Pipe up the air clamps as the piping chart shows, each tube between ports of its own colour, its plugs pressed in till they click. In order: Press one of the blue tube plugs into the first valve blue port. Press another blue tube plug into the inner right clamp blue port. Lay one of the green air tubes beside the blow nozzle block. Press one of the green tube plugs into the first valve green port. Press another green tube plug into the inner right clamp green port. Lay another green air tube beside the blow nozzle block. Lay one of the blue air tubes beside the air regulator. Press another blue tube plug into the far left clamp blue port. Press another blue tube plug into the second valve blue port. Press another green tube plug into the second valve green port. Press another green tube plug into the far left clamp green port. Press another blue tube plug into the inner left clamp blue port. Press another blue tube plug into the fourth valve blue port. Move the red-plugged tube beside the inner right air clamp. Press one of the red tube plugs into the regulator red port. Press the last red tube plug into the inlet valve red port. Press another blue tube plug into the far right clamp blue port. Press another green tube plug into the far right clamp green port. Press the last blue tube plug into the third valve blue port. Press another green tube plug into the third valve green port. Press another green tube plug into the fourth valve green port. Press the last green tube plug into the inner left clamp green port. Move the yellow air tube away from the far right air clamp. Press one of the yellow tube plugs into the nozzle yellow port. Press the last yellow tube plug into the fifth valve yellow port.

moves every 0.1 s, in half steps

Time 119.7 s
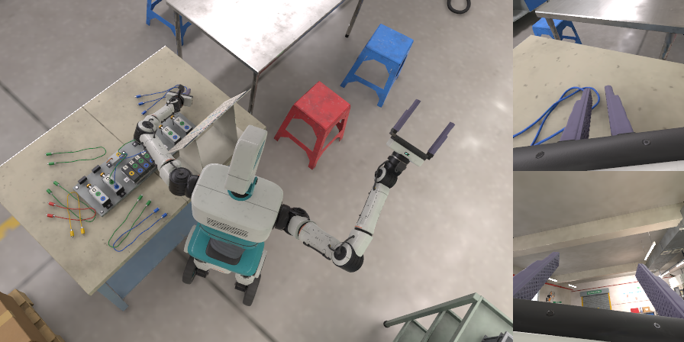C564 R675783446547438562587524458128e612850340 L453993604516557580598500481022e421916489

L504524520
L501520508
L500512502
L500508500
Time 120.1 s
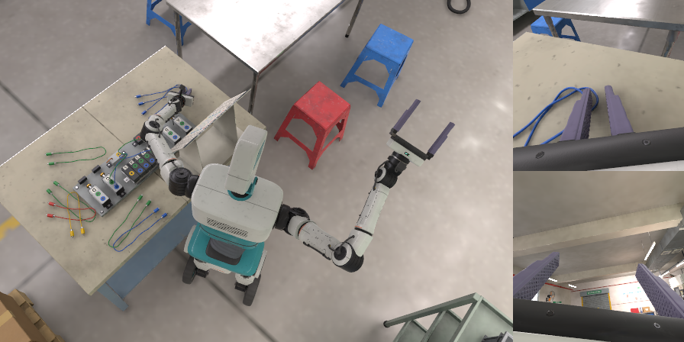C564 R675783446547438562587524458128e612850340 L453997607515557581598500481022e426919491

hold
hold
hold
hold
L500506500498500500496
